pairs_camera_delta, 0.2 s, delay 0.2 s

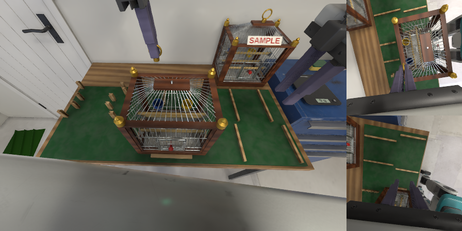R 296 -57 329, 0 54 84, 0 84 -54, 34. L -52 -179 353, 12 51 85, -7 86 -50, 5. Base. Head 7 57. Camera 1348, 0 -54 -84

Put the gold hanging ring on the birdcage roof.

R: position x=+0 y=+0 z=+0 | L: position x=+39 y=+49 z=-63 rotation rx=-2.0 ry=-1.4 rz=-1.9 grip=-5 | base forward=+0 left=+0 turn_left=+0.0 | head pan=-0.1 tilt=+0.0
